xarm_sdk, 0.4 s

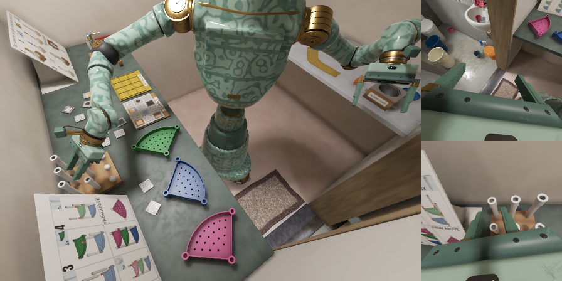R 604 -494 170, 65 -46 -61, -57 -82 1, 40. L 307 442 340, 74 -8 -67, -36 -89 -29, 110. Base. Camera 803 -25 754, -56 -6 -83, -15 99 3
right.set_servo_cartesian([604.0, -493.7, 170.1, 179.3, -52.2, -34.3])
right.set_gripper_position(307)
left.set_servo_cartesian([306.9, 442.0, 339.6, -156.2, -43.1, -38.7])
left.set_gripper_position(850)
base.move(0.0, 0.0, 0.0)

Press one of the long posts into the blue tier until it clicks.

right.set_servo_cartesian([617.5, -503.4, 149.1, 180.1, -52.2, -35.5])
left.set_servo_cartesian([306.8, 442.2, 339.5, -156.2, -43.2, -38.7])
